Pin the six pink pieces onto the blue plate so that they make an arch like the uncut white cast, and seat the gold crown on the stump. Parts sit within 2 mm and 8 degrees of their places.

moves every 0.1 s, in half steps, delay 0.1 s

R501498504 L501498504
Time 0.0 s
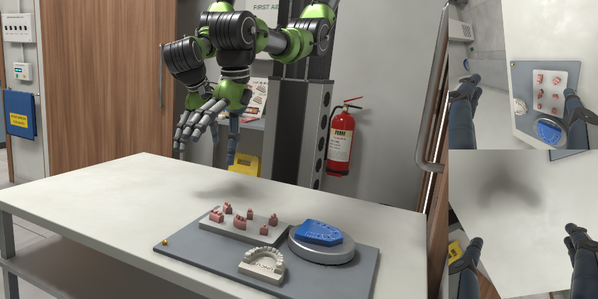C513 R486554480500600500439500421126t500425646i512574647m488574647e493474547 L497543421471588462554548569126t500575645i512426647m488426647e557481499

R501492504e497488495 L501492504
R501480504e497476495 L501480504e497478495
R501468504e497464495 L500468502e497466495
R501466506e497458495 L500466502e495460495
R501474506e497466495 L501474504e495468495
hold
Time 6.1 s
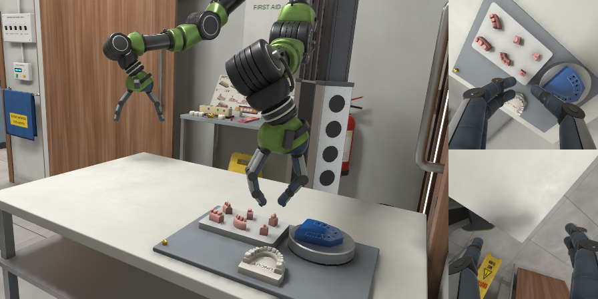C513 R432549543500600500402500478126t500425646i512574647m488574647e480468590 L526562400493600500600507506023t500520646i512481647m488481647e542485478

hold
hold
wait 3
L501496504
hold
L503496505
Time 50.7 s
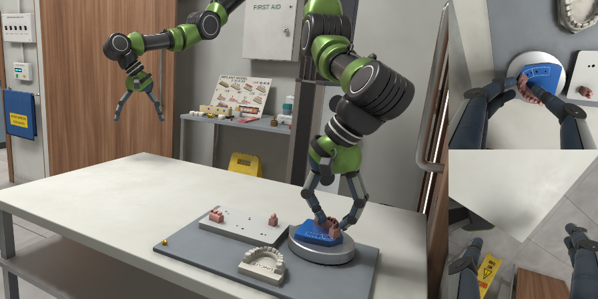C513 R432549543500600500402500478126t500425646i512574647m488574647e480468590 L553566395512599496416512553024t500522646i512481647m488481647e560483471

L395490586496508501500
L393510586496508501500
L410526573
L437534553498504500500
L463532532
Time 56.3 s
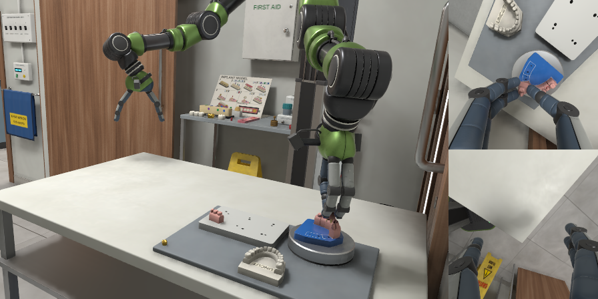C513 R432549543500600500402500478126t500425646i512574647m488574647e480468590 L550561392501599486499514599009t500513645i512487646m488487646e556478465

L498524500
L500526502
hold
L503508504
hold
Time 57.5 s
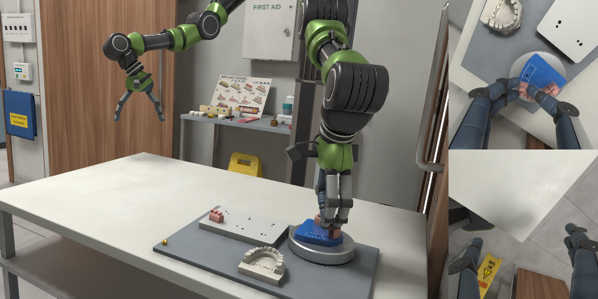C513 R432549543500600500402500478126t500425646i512574647m488574647e480468590 L550566391502599488496512599009t500513646i512487646m488487646e555474460

hold
L501496504
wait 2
L501498504
L503500504
L503504504
L503508504498500500500
L503510504
L503510505
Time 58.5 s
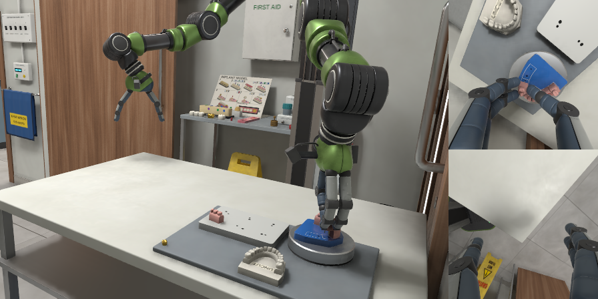C513 R432549543500600500402500478126t500425646i512574647m488574647e480468590 L550567391502599488496512599009t500513646i512487646m488487646e555473460

L503506504
L501502504
hold
hold
hold
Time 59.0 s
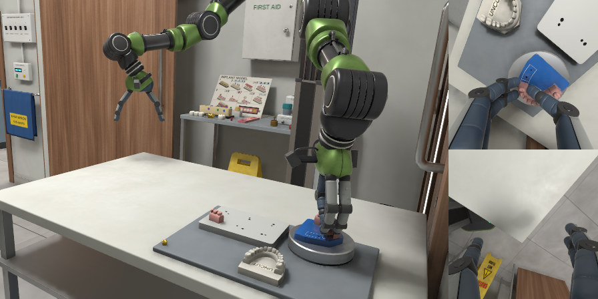C513 R432549543500600500402500478126t500425646i512574647m488574647e480468590 L550568391502599487496513599009t500513645i512487646m488487646e555472459

L503502504
L503506504
L503508504
L501508504
hold
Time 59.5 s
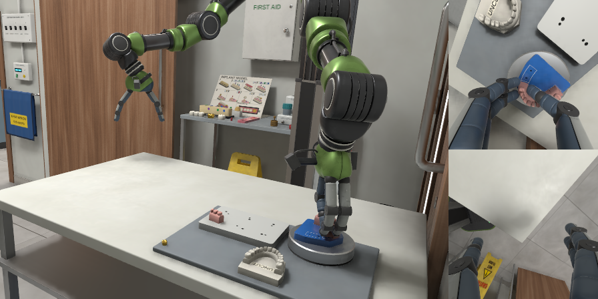C513 R432549543500600500402500478126t500425646i512574647m488574647e480468590 L550570392502599487496513599009t500513646i512487646m488487646e555471457

hold
hold
hold
hold
hold
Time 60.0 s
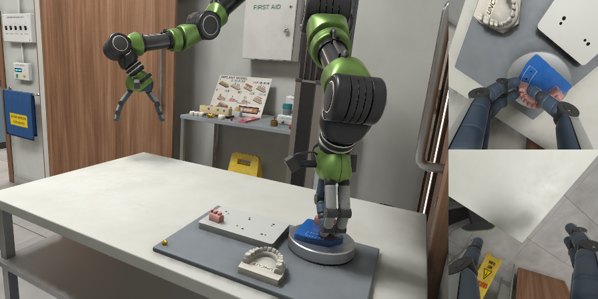C513 R432549543500600500402500478126t500425646i512574647m488574647e480468590 L550570391502599487496513599009t500513646i512487646m488487646e555470456

Lt500498499i500501500m500501500
Lt500499500i500500501m500500501
Lt500502500i500498500m500498500
Lt500503500i500497500m500497500
Lt500504500i500496499m500496499
Lt500506500i500496500m500496500
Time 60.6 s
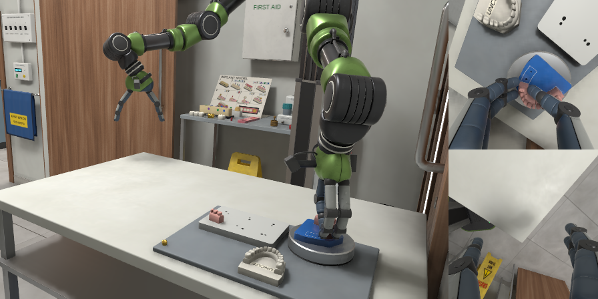C513 R432549543500600500402500478126t500425646i512574647m488574647e480468590 L550570391502599487496513599014t500516645i512485647m488485647e555470456

hold
Lt500505500
L503488505t500504500i500499500
L503470505
L492456510494504501500t500501500
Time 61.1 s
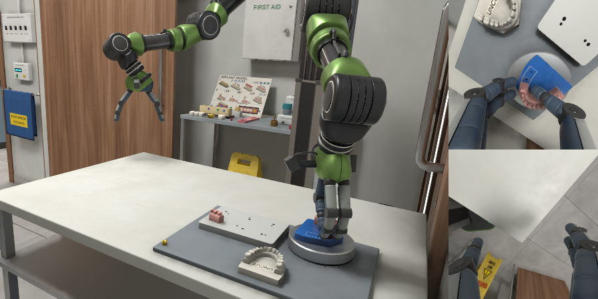C513 R432549543500600500402500478126t500425646i512574647m488574647e480468590 L550570391502599487496513599023t500522645i512482646m488482647e555471458

L476450521484514501500t500498500
L458452533476524503500
L428458549472534503500
L400466562472542503500
L377478569478548502500
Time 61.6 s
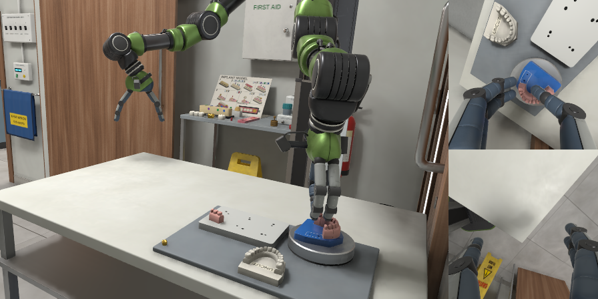C513 R432549543500600500402500478126t500425646i512574647m488574647e480468590 L542561396498597476509524597022t500520645i512481646m488482647e553488479

L363488572484550503500
L359500569494552501500
L360510566504552497500
L368522557517548493500
L385530547530544486500
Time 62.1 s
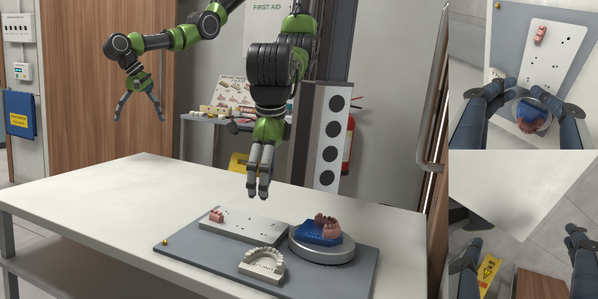C513 R431549543500600500402500478126t500425646i512574647m488574647e480468590 L515560408489595472540530586022t500520645i512481646m488482647e544491489

L413534533530536486500
L443538523522528489500
L473528516511518496500
L490516510
hold
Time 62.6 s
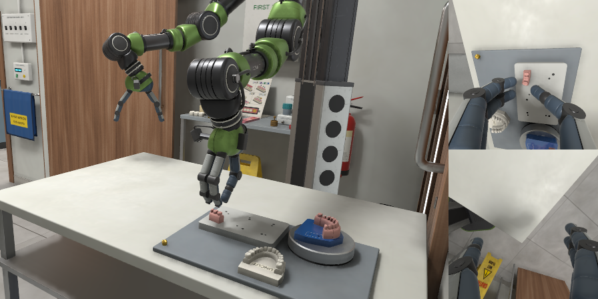C513 R431550543500600500402500478126t500425646i512574647m488574647e480468590 L501568414492599488559514579022t500520645i512481646m488482647e535484479

L501498504500502500500
hold
hold
L500516502
L500532502
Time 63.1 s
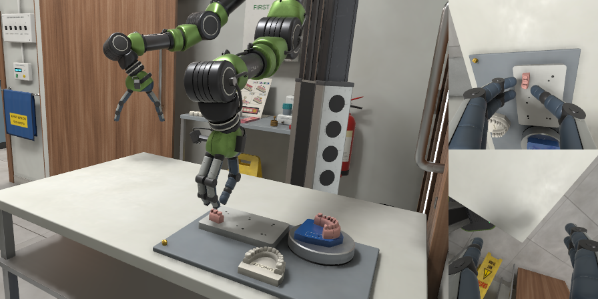C513 R432549543500600500402500478126t500425646i512574647m488574647e480468590 L501568414492599489560514578022t500520645i512481646m488482647e534484479

L501542504
L501540504
L501526504
hold
hold
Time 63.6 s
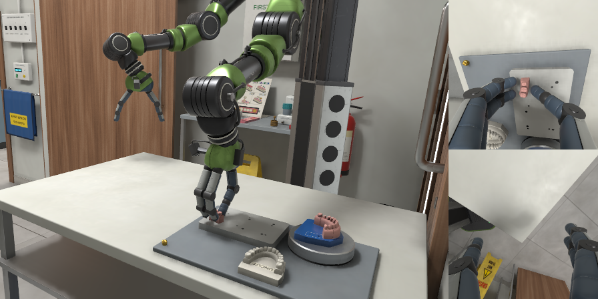C513 R431549543500600500402500478126t500425646i512574647m488574647e480468590 L500575414492599489560514579022t500520645i512481646m488482647e532481475

hold
hold
hold
Lt500496500i500505500m500505500
hold
Lt500496500m500505500
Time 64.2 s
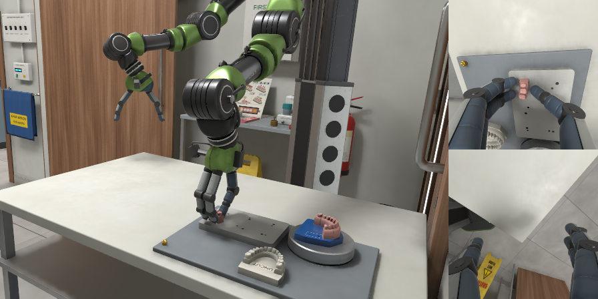C513 R432549543500600500402500478126t500425646i512574647m488574647e480468590 L500576414492599489560514578018t500518645i512483647m488483647e532481475

Lt500496500i500505500m500505500
Lt500501500i500505500m500505500
Lt500499500i500501500m500501500
Lt500497499i500501499m500502499
hold
Lt500496499i500503499m500503499
hold
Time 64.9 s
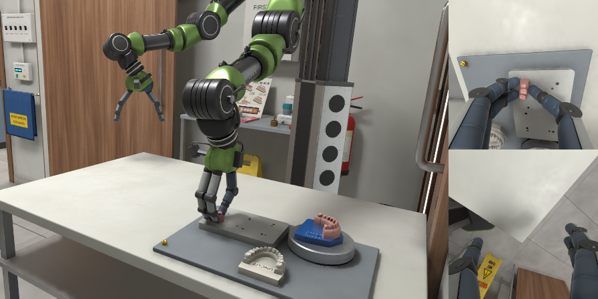C513 R432549543500600500402500478126t500425646i512574647m488574647e480468590 L500576414492599489560514578013t500516645i512486647m488487647e532481475

hold
L502484502
L502468502498498502500
L505446503493488507500
L509432506488472513500
L519434504487446519500
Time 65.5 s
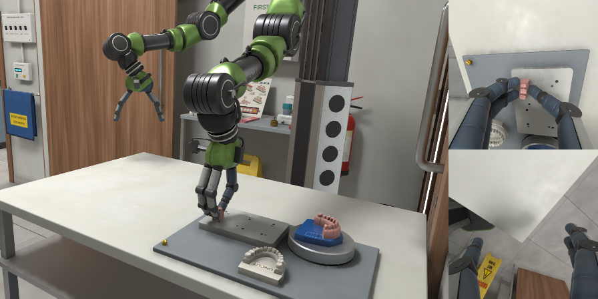C513 R431549543500600500402500478126t500425646i512574647m488574647e480468590 L500571414490599487558516580012t500516645i512487647m488487647e536485481

L530442498490422522500
L539456490498406521500
L546466483510398518500
L549474478519396515500
L550478474525396511500
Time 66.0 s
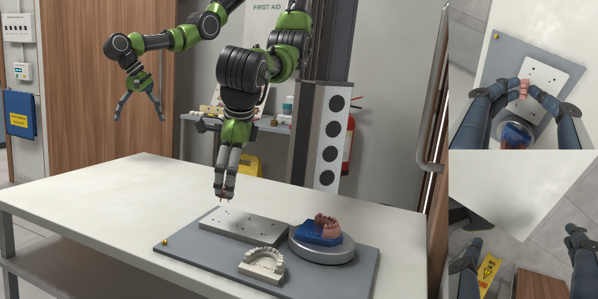C513 R432549543500600500402500478126t500425646i512574647m488574647e480468590 L505562412488597477513524596012t500516645i512487647m488487647e543490487

L551480472530398506500
L551482472531398504500
L554484473533398502500
L555486471529396500500
L558490472524394499500
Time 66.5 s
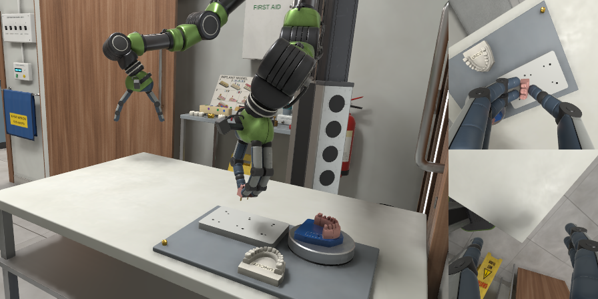C513 R431549543500600500402500478126t500425646i512574647m488574647e480468590 L516558406496600492440504580012t500516645i512487647m488487647e550488480

L558490472520394498500
L558492472515392495500
L558494474511392494500
L558496474509392492500
L556498475507392493500
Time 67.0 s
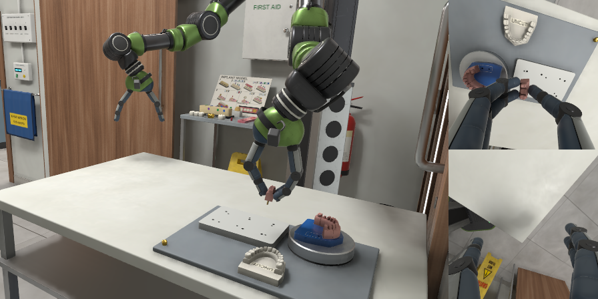C513 R432549543500600500402500478126t500425646i512574647m488574647e480468590 L527557401500600503404499526012t500516645i512487647m488487647e554488480

L556498475506392491500
L554500475504392491500
L553502477504394489500
L550504476504394487500
L545508479503394485500
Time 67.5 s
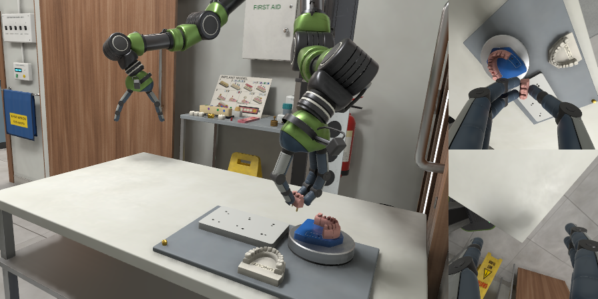C513 R432549543500600500402500478126t500425646i512574647m488574647e480468590 L538558395502600509414507449012t500516645i512487647m488487647e558491486

L539510482501398485500
L526512487499414486500
L517512493498436488500
L507508496498460492500
hold
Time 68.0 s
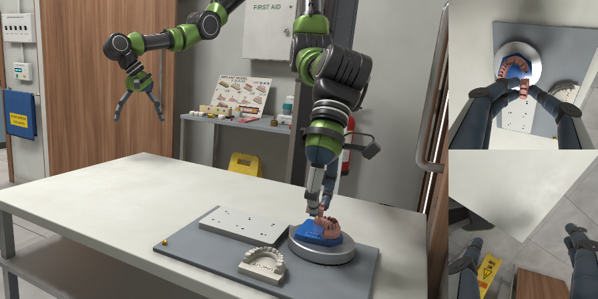C513 R432549543500600500402500478126t500425646i512574647m488574647e480468590 L544560392504599513456513411012t500516645i512487647m488487647e557492487

hold
hold
hold
hold
L503508505500502500500
L505518507502502502500
